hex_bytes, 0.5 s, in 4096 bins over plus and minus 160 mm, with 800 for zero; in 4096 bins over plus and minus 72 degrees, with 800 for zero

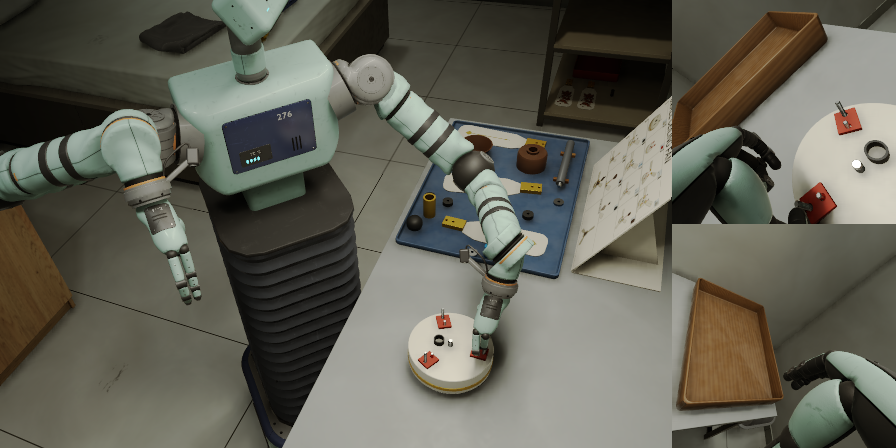R -283 656 637, 0 100 0, 37 0 -93, 81, tips 13 -10 103, 18 89 104, 3 90 105. L 184 1021 759, -2 99 16, 35 -14 93, 27, tips 13 -12 91, 13 -67 91, 5 -36 62. Base. Camera 1938, -6 67 74, 100 10 0

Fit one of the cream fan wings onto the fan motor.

8008008008008008000008008008008008008008008008007FF7FB7FE8008008003E28078DD8AD81E70D8AD7E46659FF800800800
